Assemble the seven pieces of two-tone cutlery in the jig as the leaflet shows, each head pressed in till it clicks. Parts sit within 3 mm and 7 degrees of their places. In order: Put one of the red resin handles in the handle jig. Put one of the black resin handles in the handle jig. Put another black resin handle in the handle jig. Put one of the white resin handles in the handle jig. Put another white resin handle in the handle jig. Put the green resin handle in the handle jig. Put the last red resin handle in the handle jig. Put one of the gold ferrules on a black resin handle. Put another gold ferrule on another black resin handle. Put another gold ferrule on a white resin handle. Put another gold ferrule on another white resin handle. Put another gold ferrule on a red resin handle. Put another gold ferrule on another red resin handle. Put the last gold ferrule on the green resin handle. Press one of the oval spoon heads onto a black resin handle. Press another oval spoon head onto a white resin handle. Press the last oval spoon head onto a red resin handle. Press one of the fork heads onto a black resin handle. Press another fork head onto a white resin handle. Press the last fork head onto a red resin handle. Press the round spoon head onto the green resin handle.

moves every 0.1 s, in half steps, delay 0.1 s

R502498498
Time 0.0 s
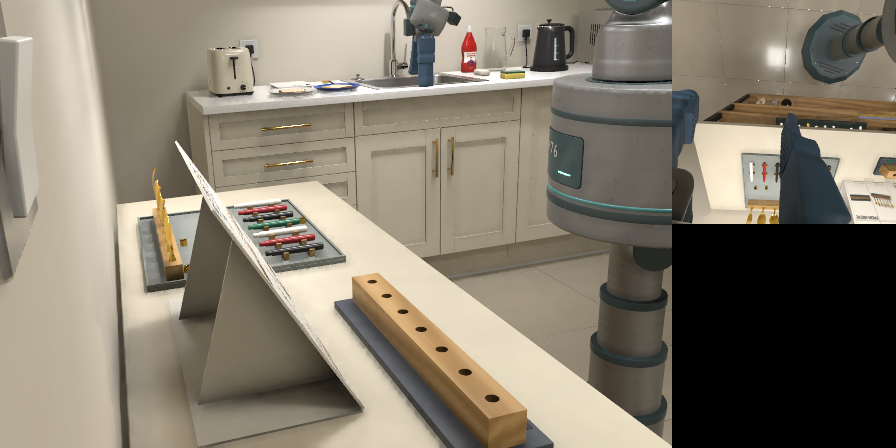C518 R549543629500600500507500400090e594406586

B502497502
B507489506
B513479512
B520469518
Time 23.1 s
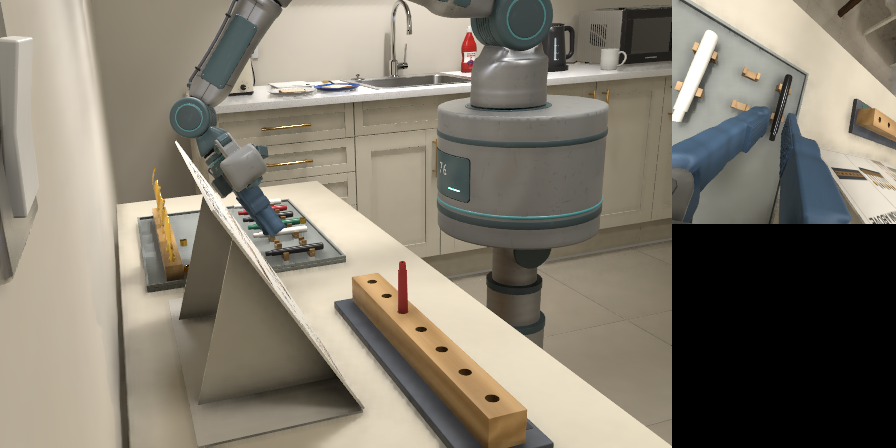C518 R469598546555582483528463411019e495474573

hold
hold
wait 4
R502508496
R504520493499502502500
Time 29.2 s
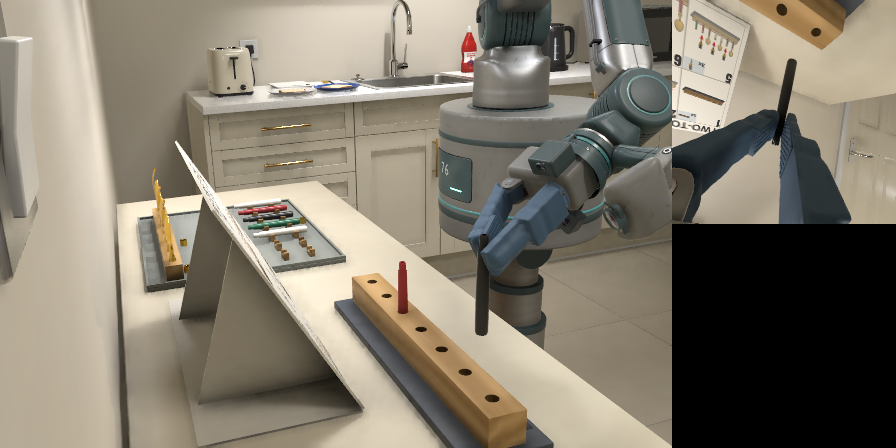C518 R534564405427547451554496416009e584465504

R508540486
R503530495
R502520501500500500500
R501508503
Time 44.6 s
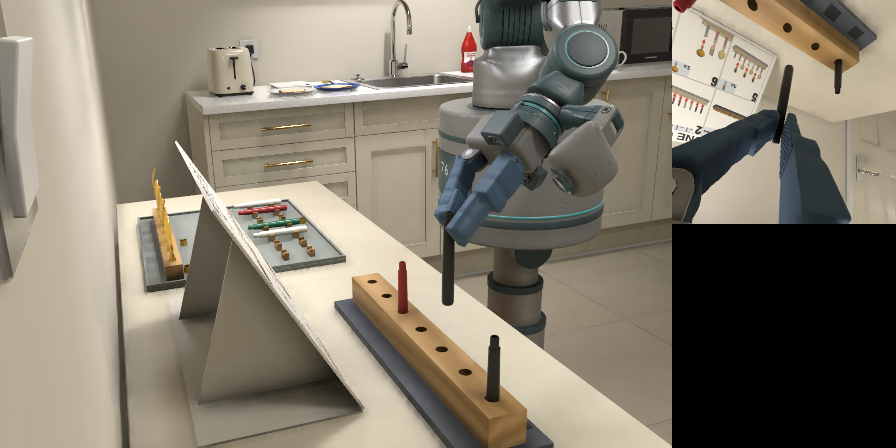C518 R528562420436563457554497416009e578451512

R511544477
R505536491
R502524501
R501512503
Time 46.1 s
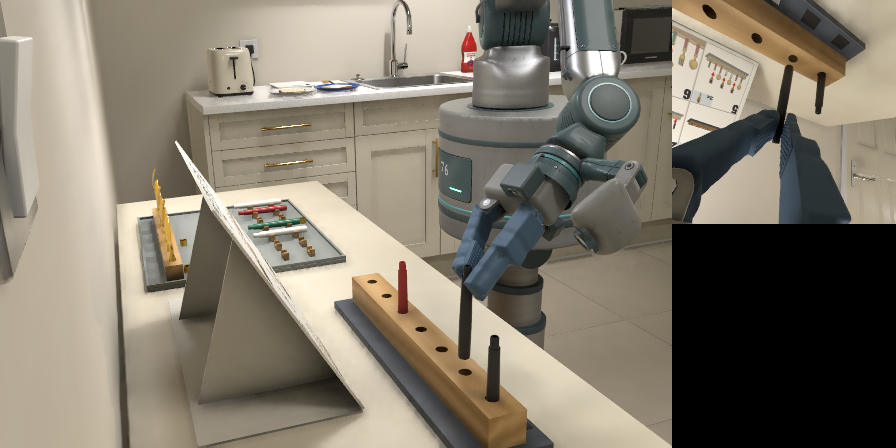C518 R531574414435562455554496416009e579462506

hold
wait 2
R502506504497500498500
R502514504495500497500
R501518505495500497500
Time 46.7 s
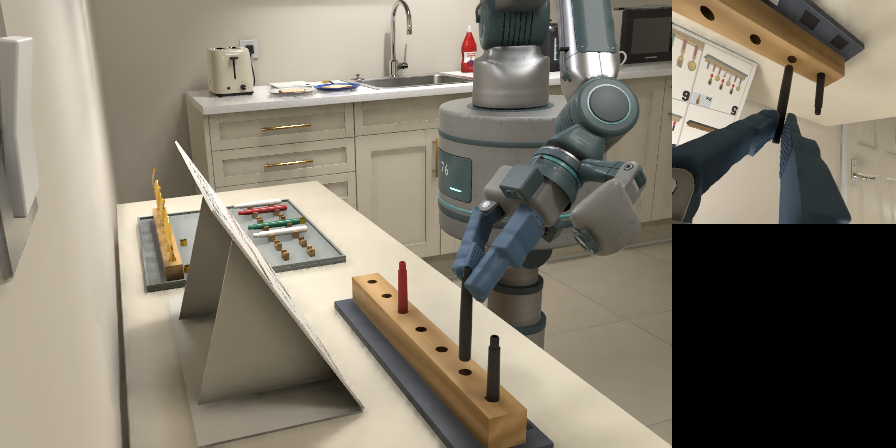C518 R531575414436562455554495416009e579462505

R503518504
R501522503
R501528503
R501534503
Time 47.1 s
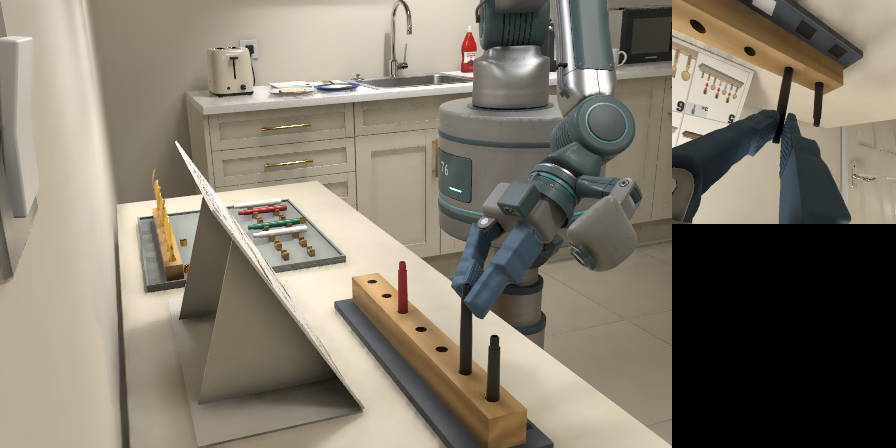C518 R531580414437562454554493416009e579465504

R501534503
R502526501
R503516504
R503506504
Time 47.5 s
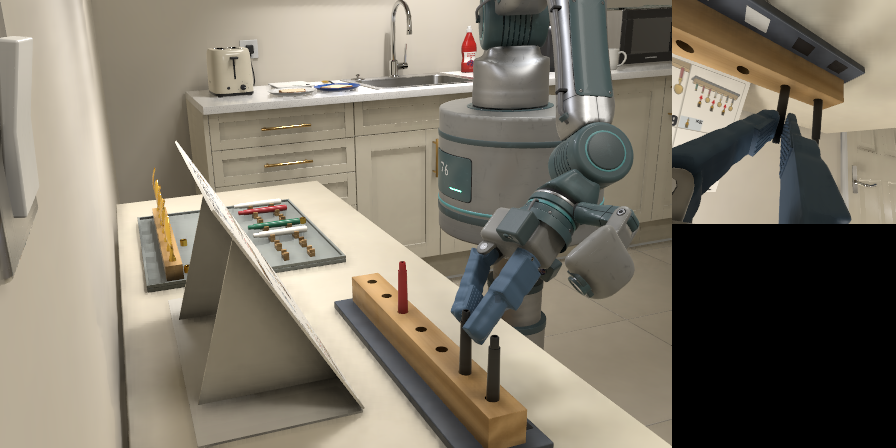C518 R531588414437562454554493416009e578471502

hold
R501498503
hold
R501498503500500500514
hold
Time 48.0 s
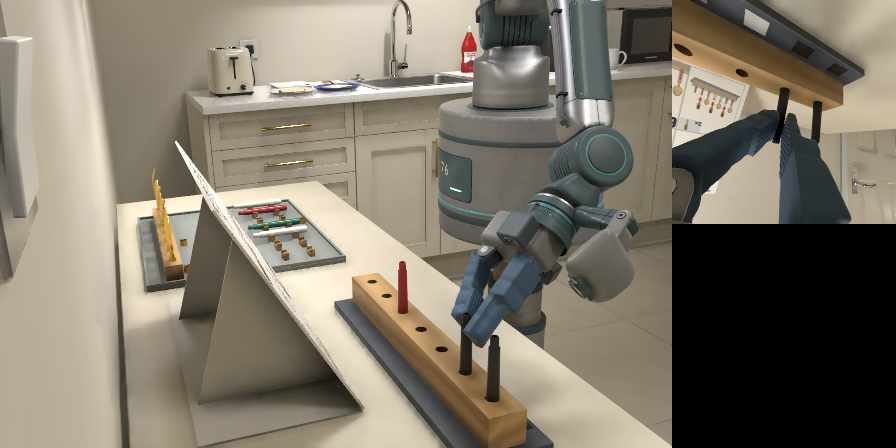C518 R531588414437562454554493416009e578472501

hold
hold
R503494504
R511486506
R517476511
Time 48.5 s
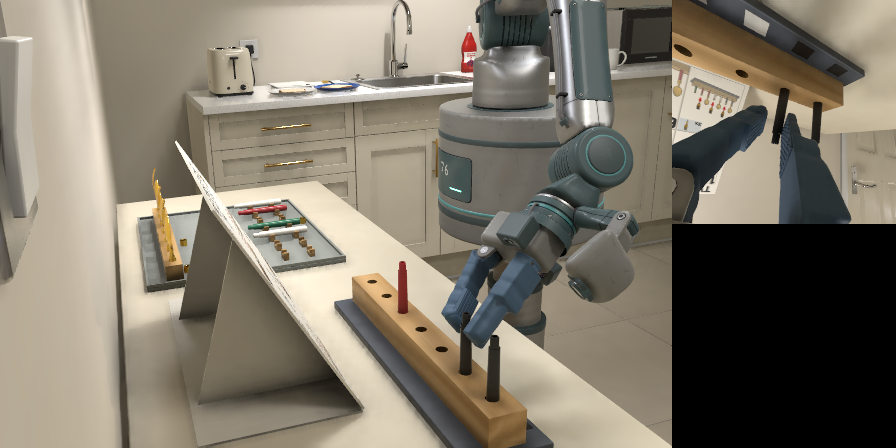C518 R531588414437562454554493416023e579472501

R521464520
R520458531
R509468543502498496500
R491484556506498492500
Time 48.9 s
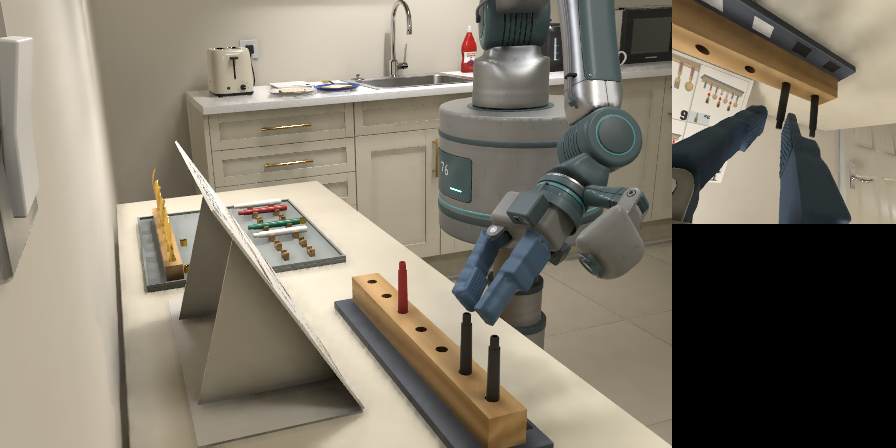C518 R535582418437562453554493416023e581465504

R476494578511498488500
R473496595514496483500
R473498604515496478500
R472500606515496474500
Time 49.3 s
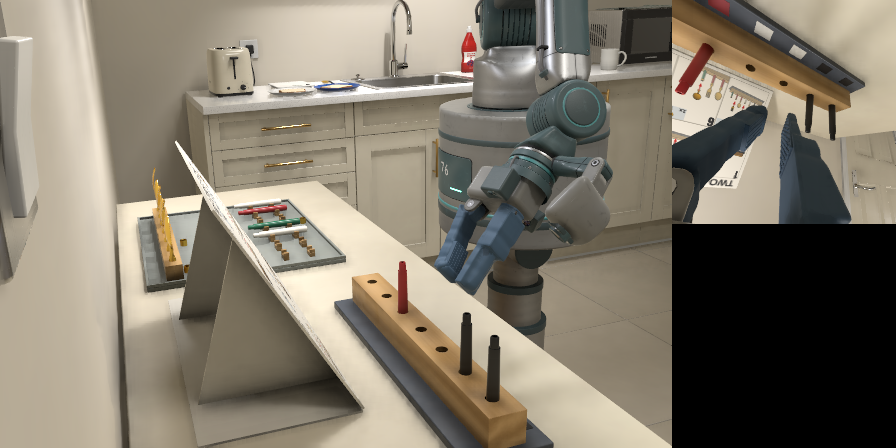C518 R531580434444570456556494417023e575453511

R471502606513498471500
R472502607513498468500
R473502606511500467500
R473500603511502467500
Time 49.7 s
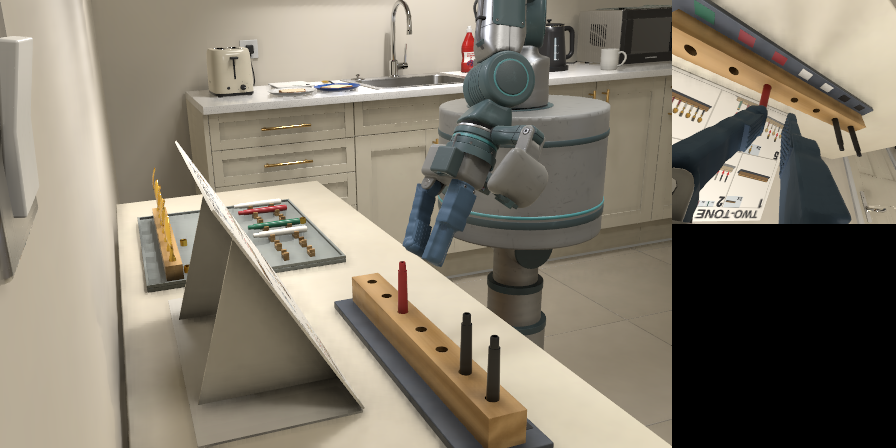C518 R525581456461584462557490418023e564442522

R475502601511502465500
R477502600511502465500
R477504599510502466500
R477504599511504467500
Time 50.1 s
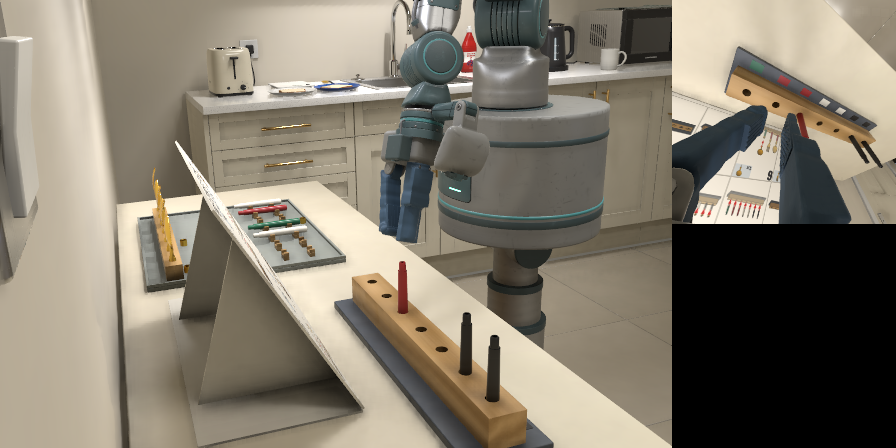C518 R519581477483594470552482417023e552435534

R480504600514504466500
R478502597515504467500
R475500595515504467500
R476498596516504468500
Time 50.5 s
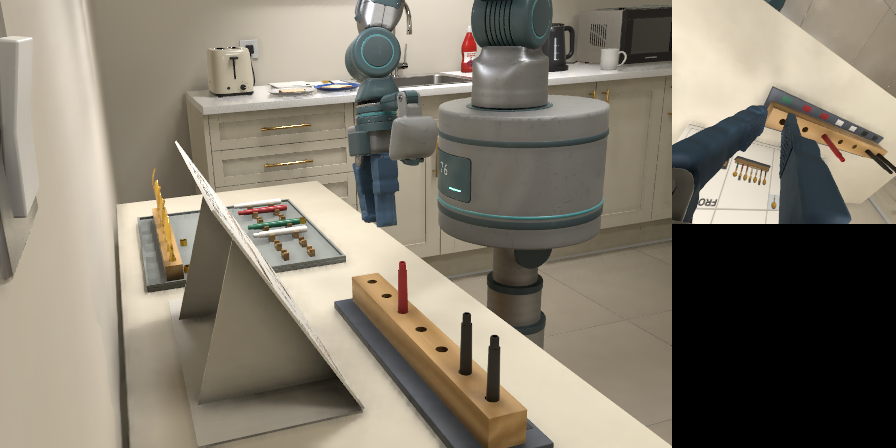C518 R514581498506597478545478414023e540434545

R474498597515504470500
R471500595517502470500
R465502596519502469500
R460504598521502470500
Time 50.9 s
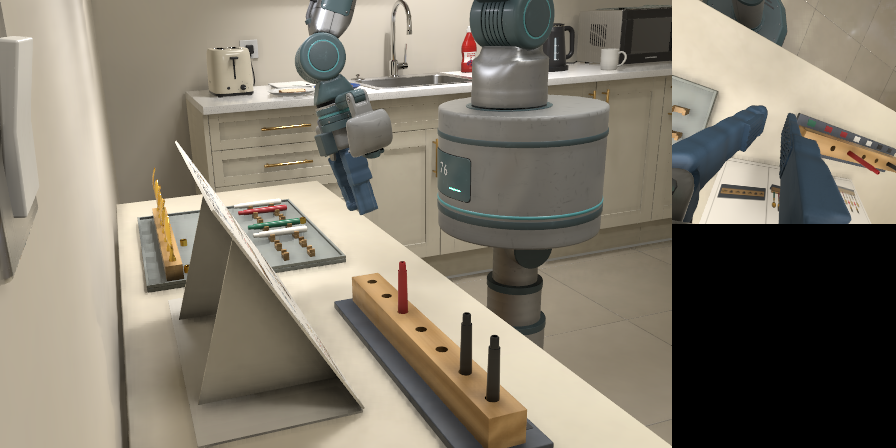C518 R508581519529595488538478410023e528437554

R452506597520500472500
R448506595521500474500
R442510590521500479500
R434514584522500481500
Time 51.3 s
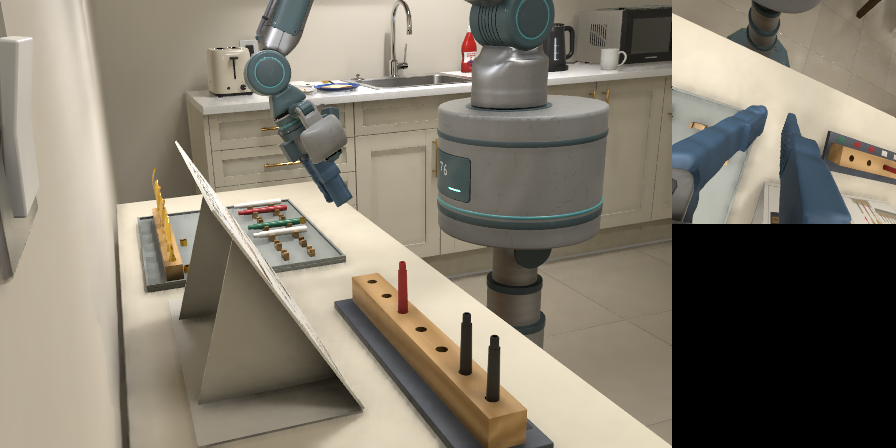C518 R498583540548588501532483407023e514447562

R429520574521500487500
R425522566519500491500
R421526559517500496500
R418530555513500499500
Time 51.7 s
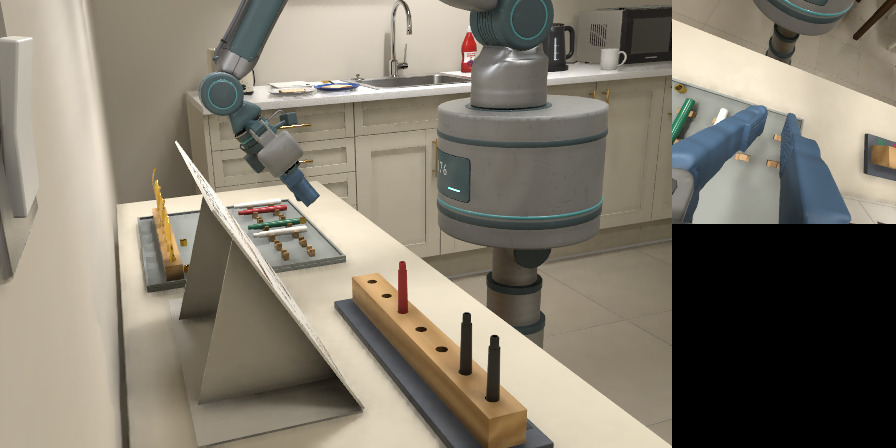C518 R483587556558580512530493405023e503461567

R426530548511500500500
R436528540
R450524530503500503500
R464522522
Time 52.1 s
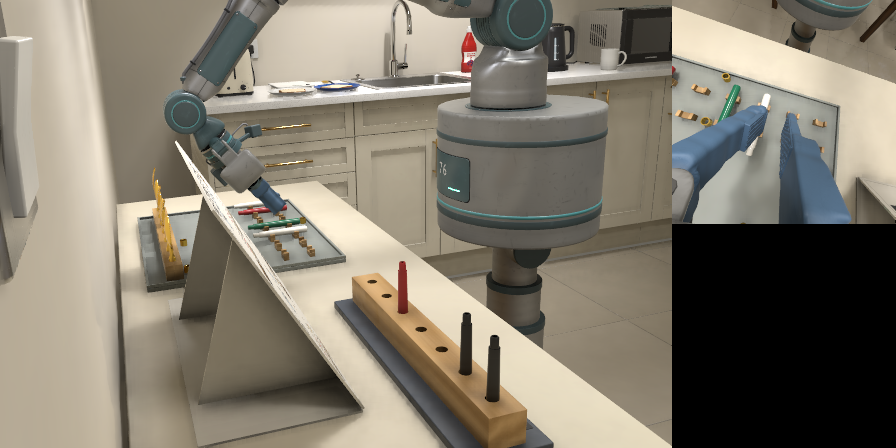C518 R467593567560578517529499404023e495476572

R479518512
R489516507
R495508503
hold
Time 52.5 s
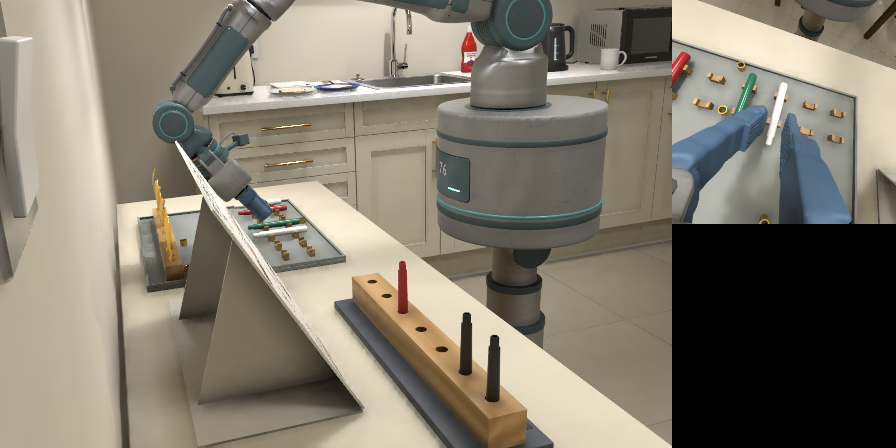C518 R461597570559579518529500404023e492482574

hold
hold
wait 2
R503498497
hold
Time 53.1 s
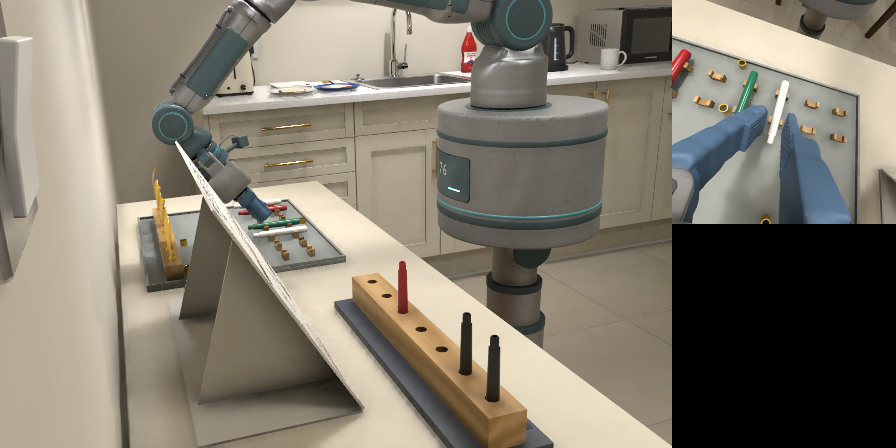C518 R461598570559579518529500404023e492483574

hold
hold
R502498501
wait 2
R502510501
R501524502
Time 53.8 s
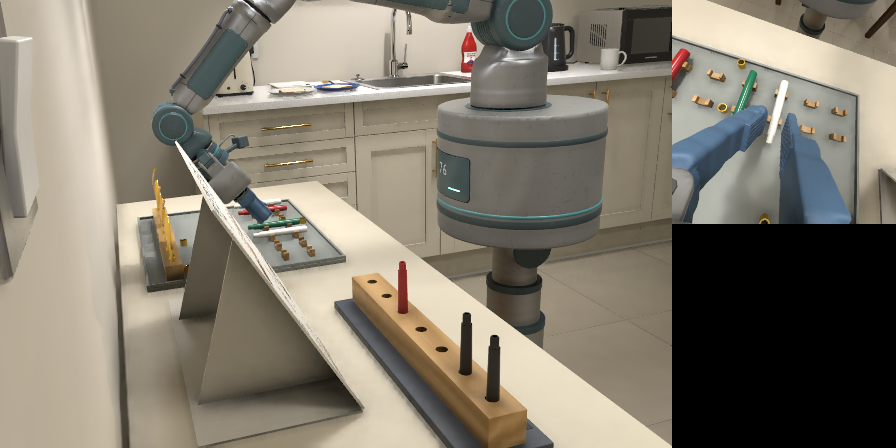C518 R461598570559579518529500404023e492484574

R501534504
R503538505498500501500
R503532505
R501520503
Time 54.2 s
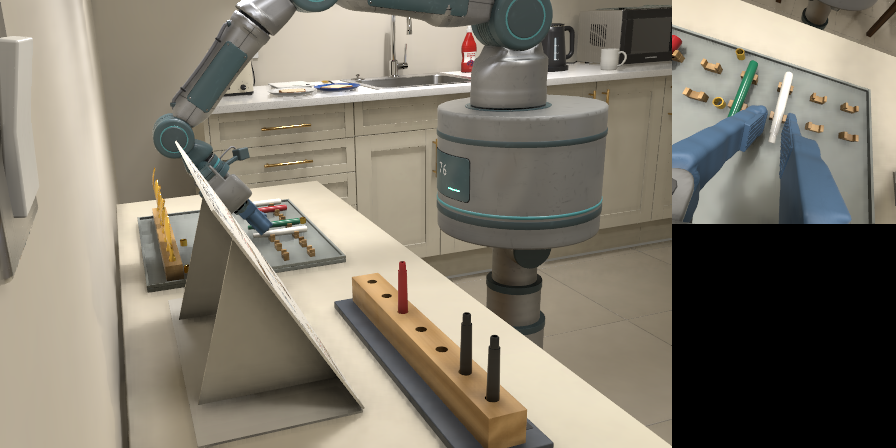C518 R461605571559579518529500404023e491489574

hold
R502500501
hold
hold
R504498501500500500478
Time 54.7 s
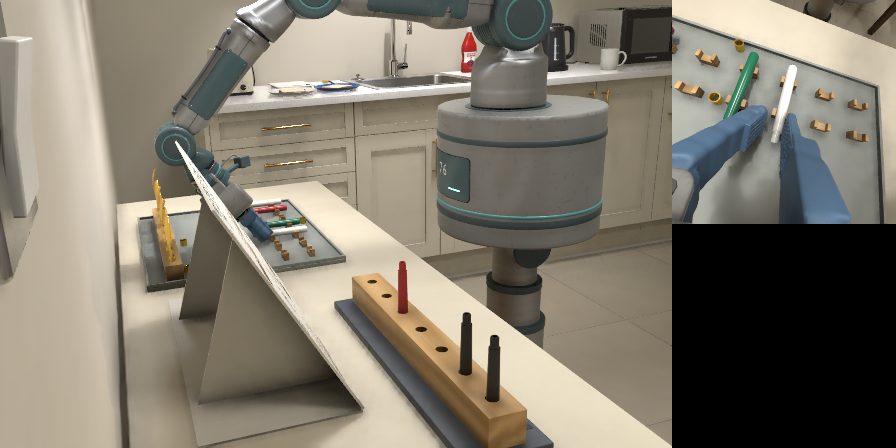C518 R460608571558579517529499404023e490491574

hold
hold
hold
hold
hold
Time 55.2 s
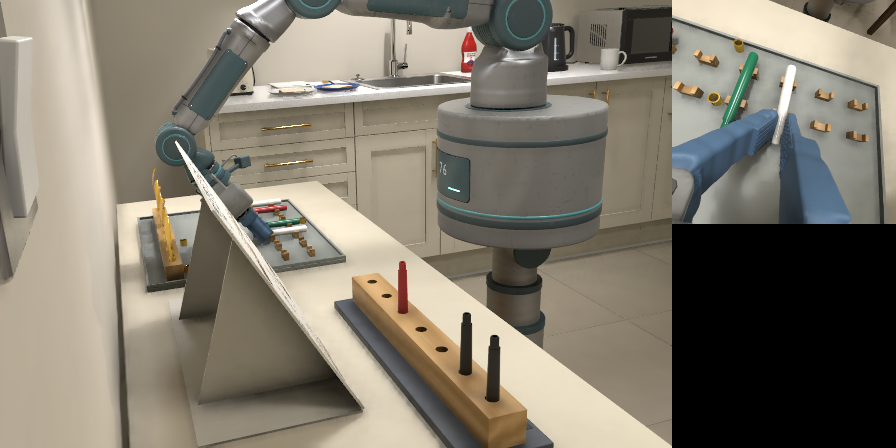C518 R461608571559579517529499404010e490491575

R502492501
R502480501
R502470501
R502466501
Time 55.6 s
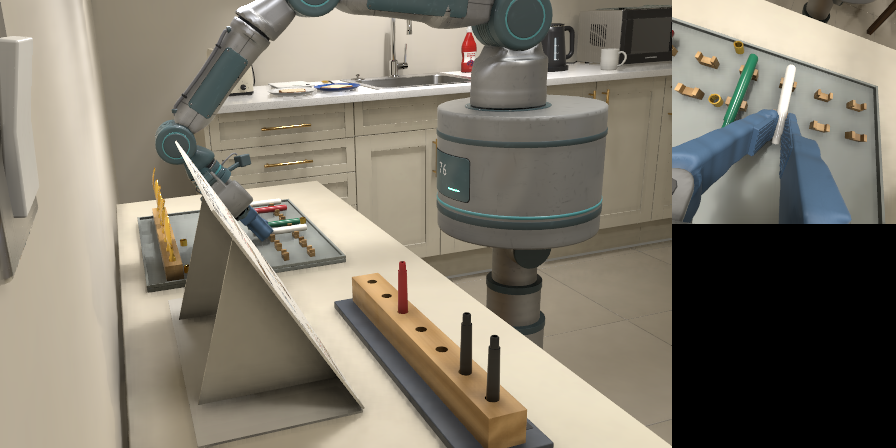C518 R461607571559579517529499404009e490489575

R502472501
hold
hold
R503498499
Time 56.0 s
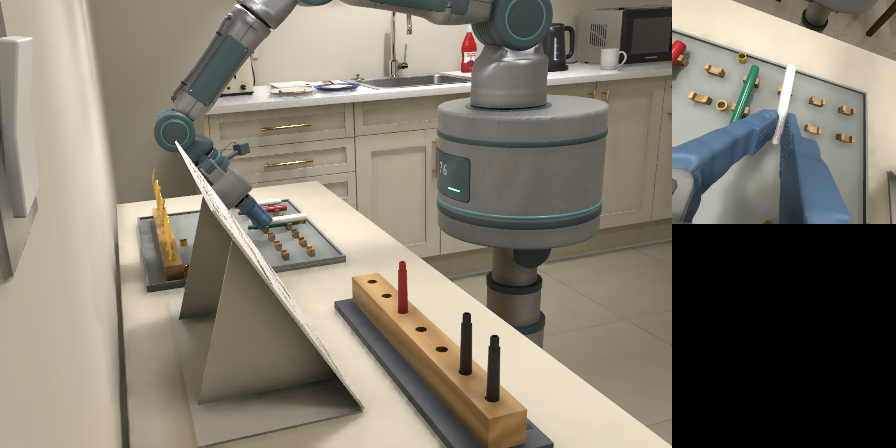C518 R461602571558579517529499404009e491485575

hold
hold
R507484490
R514468475499500502500
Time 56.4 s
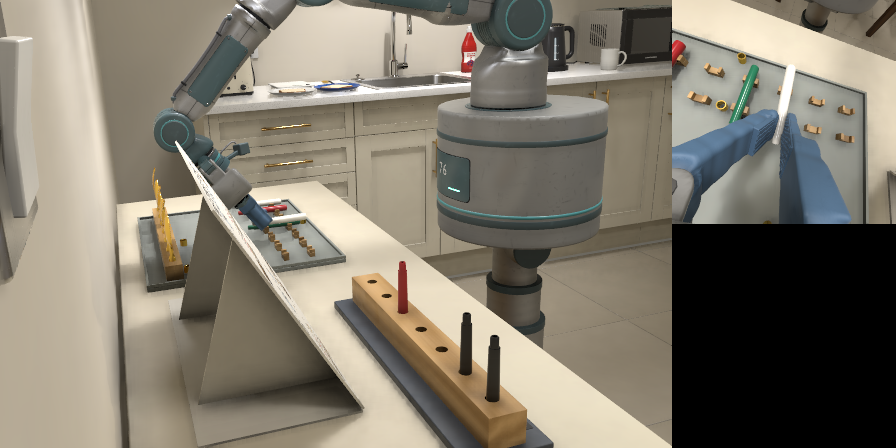C518 R461601571559579517529499404009e491485575

R522446457494500506500
R530432444489498509500
R534422435483498513500
R533420429479500518500
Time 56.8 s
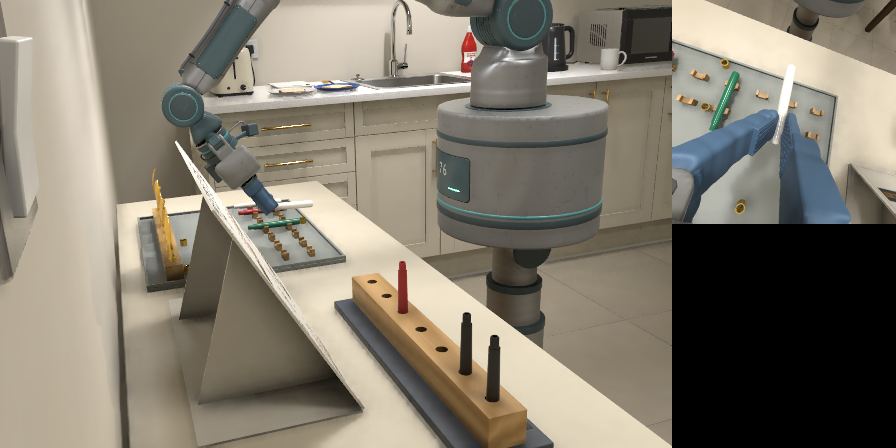C518 R466590561554583513531496405009e496472571

R532420431477504523500
R529422434476506525500
R528428438477504526500
R526438437477504526500
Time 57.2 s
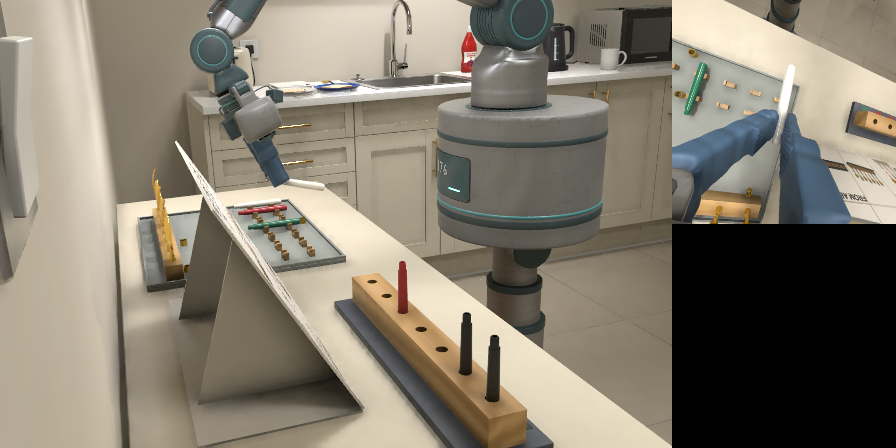C518 R472573546538593498530485406009e510448569

R529448430477504525500
R534456423479502526500
R539466414480502529500
R544476408480502531500
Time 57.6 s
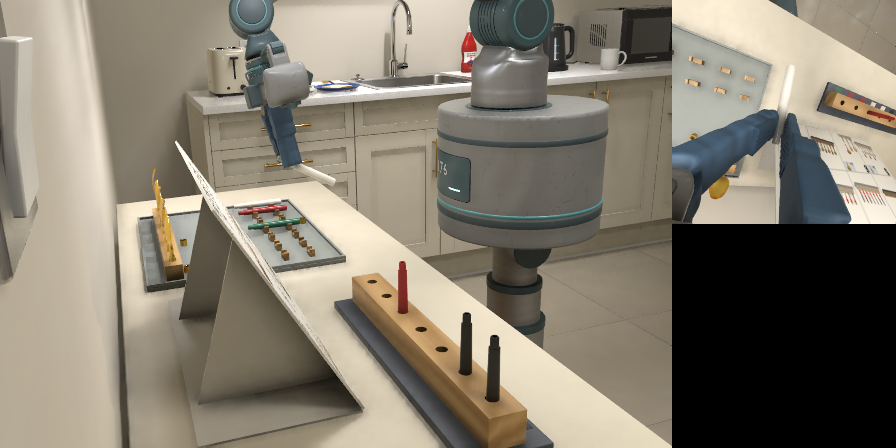C518 R479563529518597482533477408009e525433569

R545484404482500531500
R546490402484498530500
R547494400486498531500
R547496400488498532500
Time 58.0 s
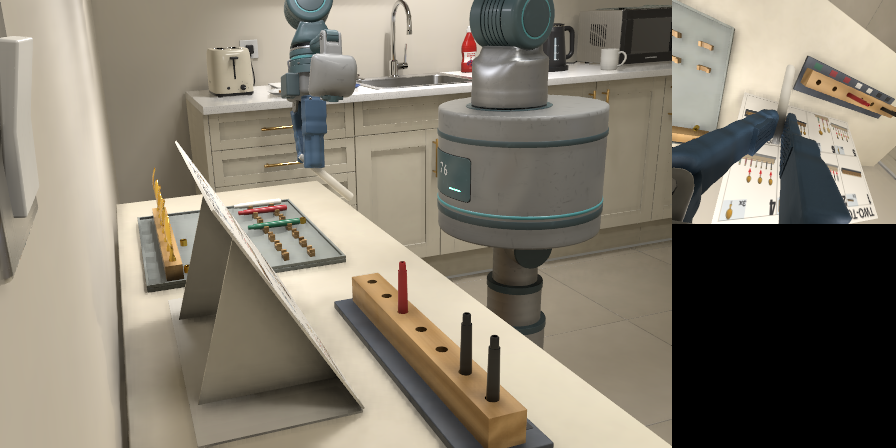C518 R489560508496595470539474412009e539425563

R547496402489496534500
R545494402489496534500
R546494402491496533500
R546494400495496533500
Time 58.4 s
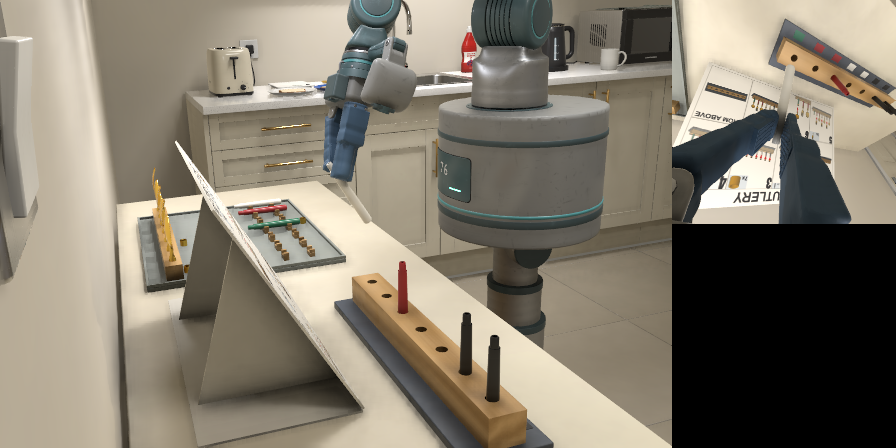C518 R499560486473589463547479414009e550424553

R546492398495496533500
R546490398494496532500
R548490399493498532500
R548492399494498530500
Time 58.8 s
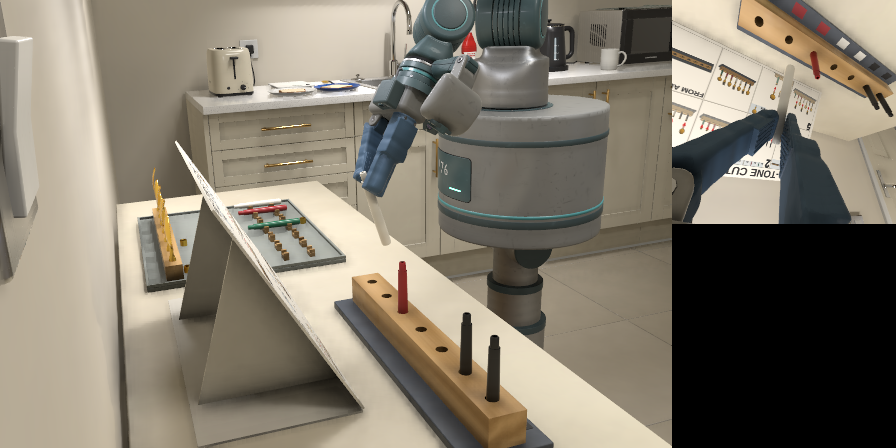C518 R509559464454579460553488416009e560428539

R549496401492498528500
R548502403491500525500
R545510411493500521500
R540518421494500515500
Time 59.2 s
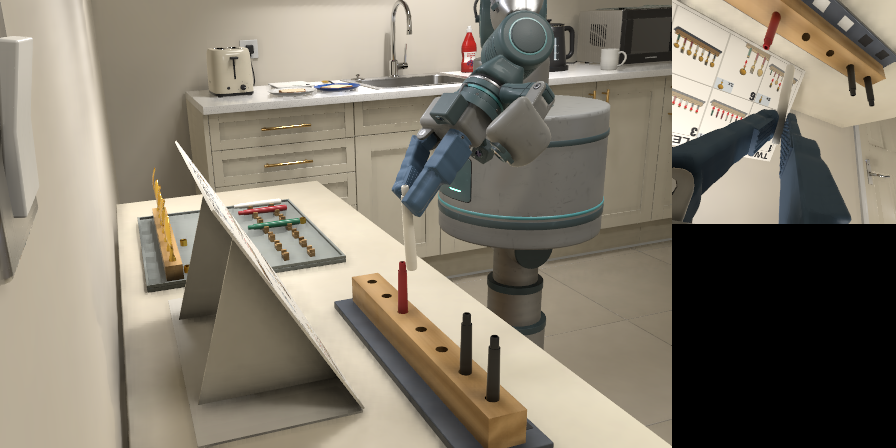C518 R519560442439566457554495416009e570437525

R533530438495498509500
R526540455
R517544471499500502500
R509540485
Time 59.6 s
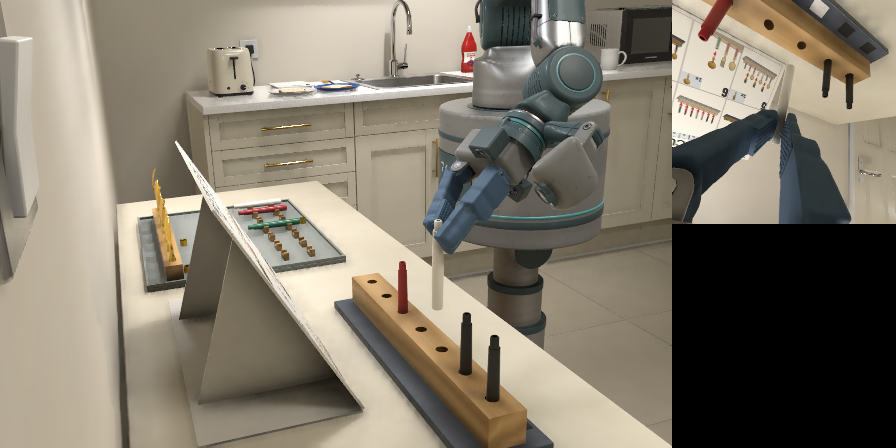C518 R526568429435562456554497416009e576449514

R505530496
R502520501
R502508504
hold
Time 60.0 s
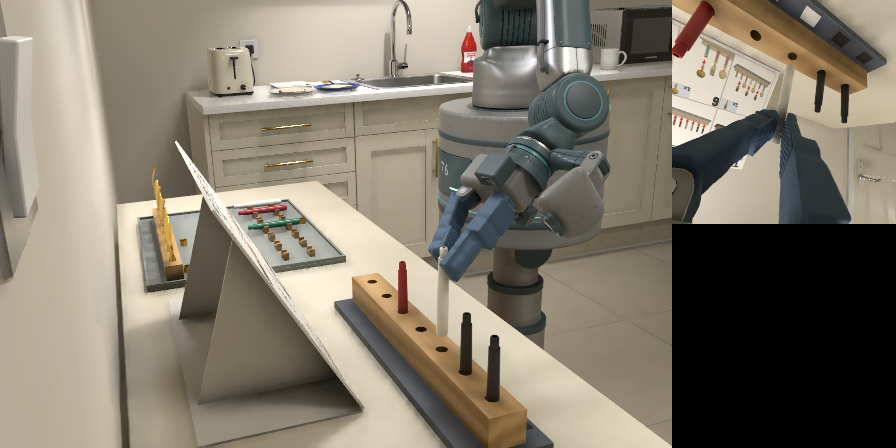C518 R527574427435562456554497416009e576455510

R501498503
hold
hold
hold
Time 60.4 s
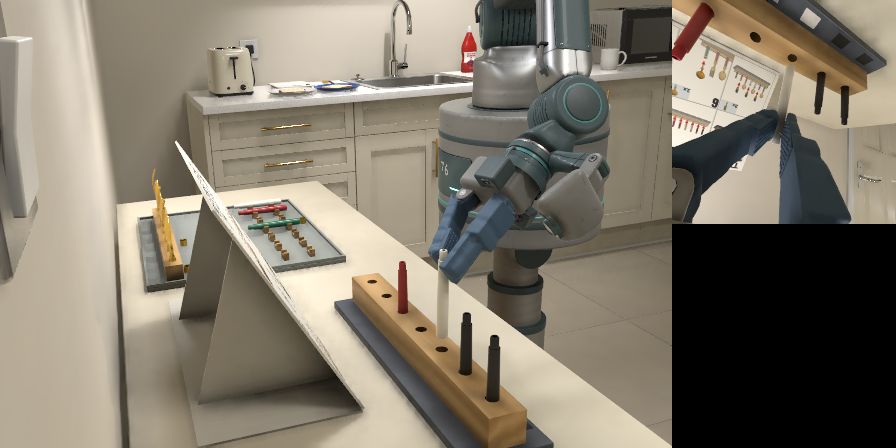C518 R527575427435562456554497416009e576456509

R501494505
hold
hold
hold
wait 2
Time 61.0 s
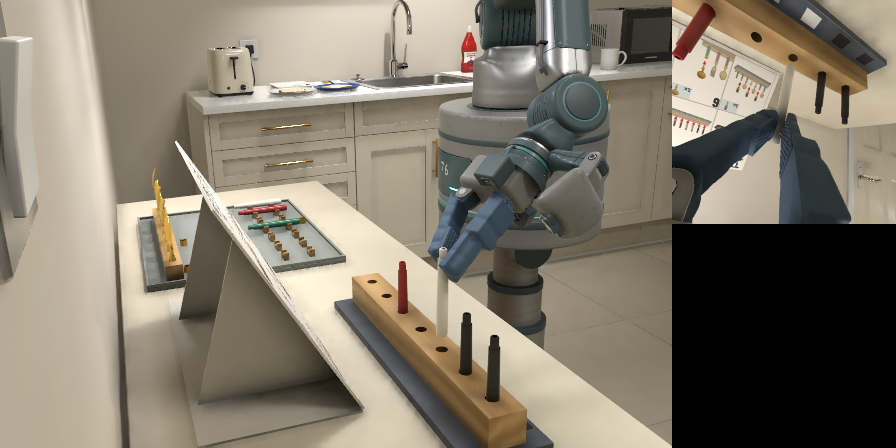C518 R527574428435562456554497416009e576455510

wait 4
R500504504496500500500
R500512504494500499500
R500518504
R501518503
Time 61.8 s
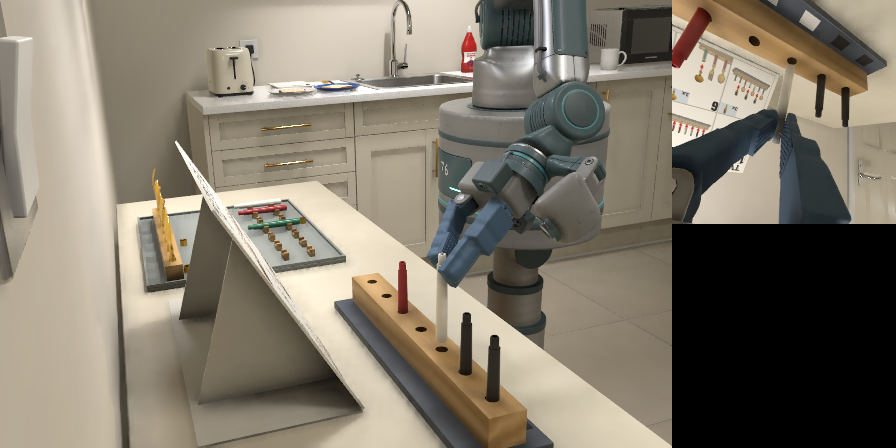C518 R526576428435561454554494416009e576456509

R501522503
R503528504
R501534503497498501500
R502536501
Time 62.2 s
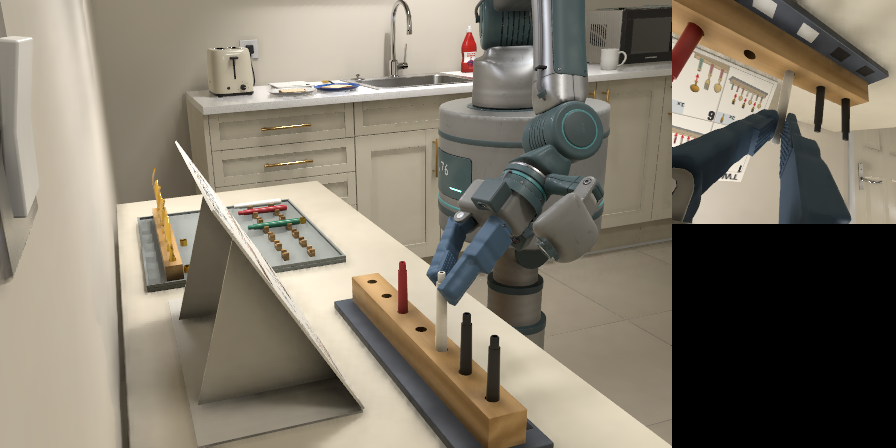C518 R526583428435561454554494416009e575461507

R502526501
R504516502
hold
R501500503
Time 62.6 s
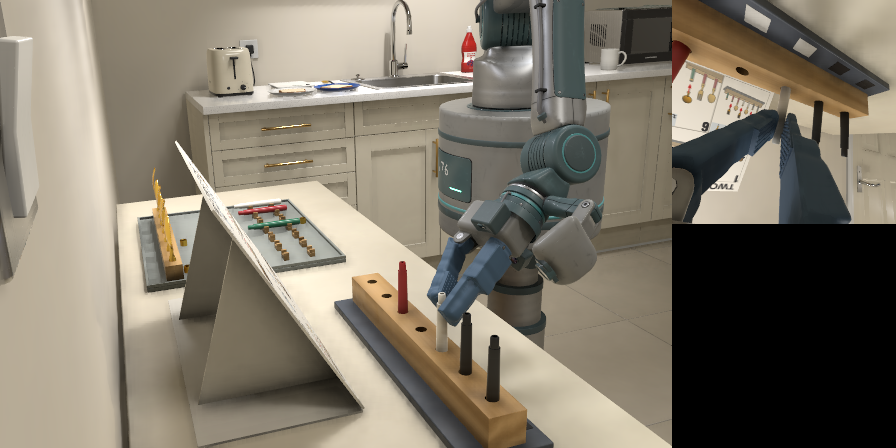C518 R526589428436560453555494417009e575466504

hold
hold
R501498503500500500514
R501498503500500500513
hold
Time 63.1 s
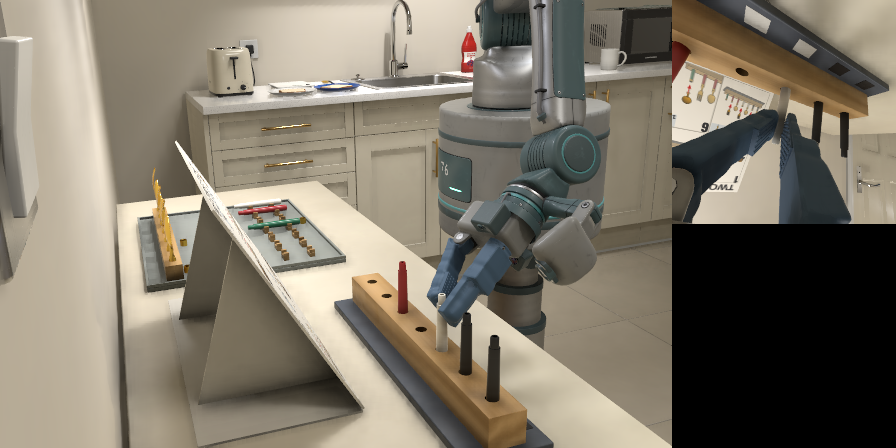C518 R526589428436561453555494417015e575466504

R501496503
R506490506
R514482508
R522472514
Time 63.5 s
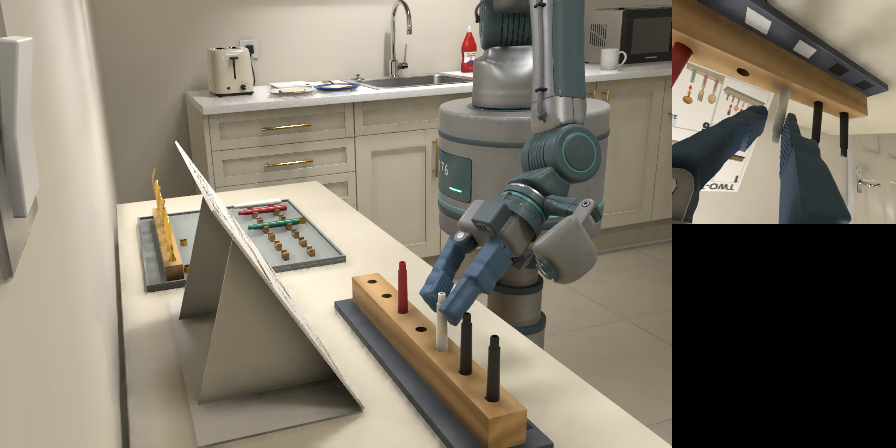C518 R527588429436561453555494417022e575466504

R523460524
R511462538503502499500
R494474549506502497500
R478490565509500491500
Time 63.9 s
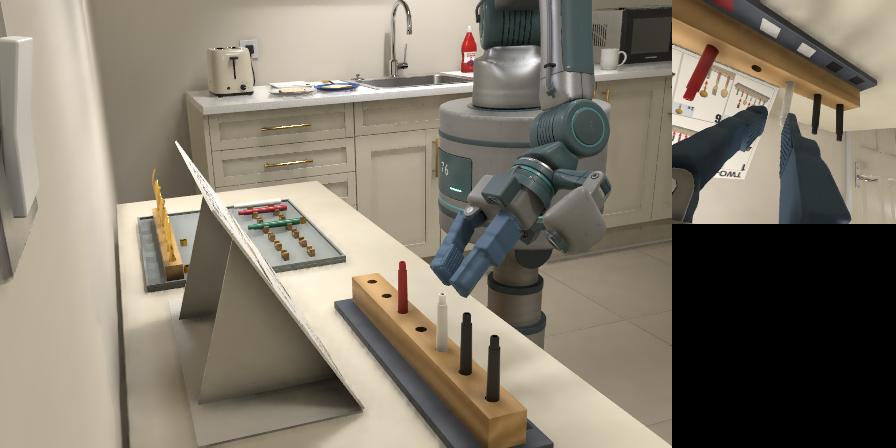C518 R530581435436562454554494416022e578458508

R465496586513500485500
R461498600515500481500
R461498605515500479500
R462500606516502477500
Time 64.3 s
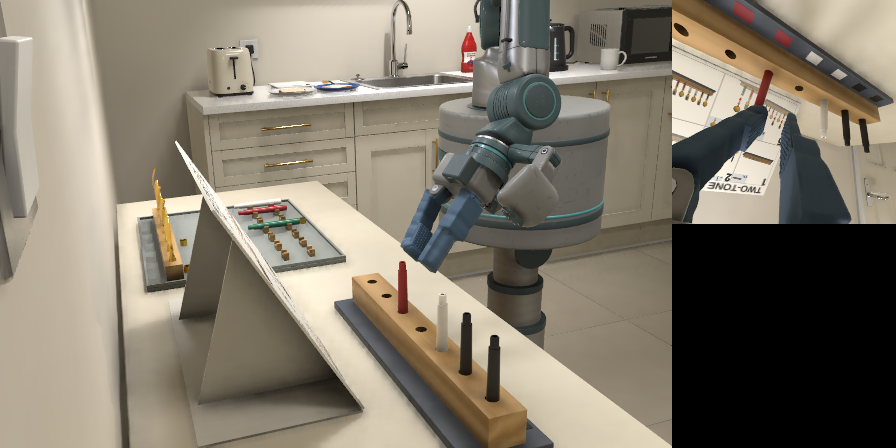C518 R523581453444573460555496416022e570448515

R463500604516504474500
R463502604512504472500
R461502605512504472500
R463500605511504472500
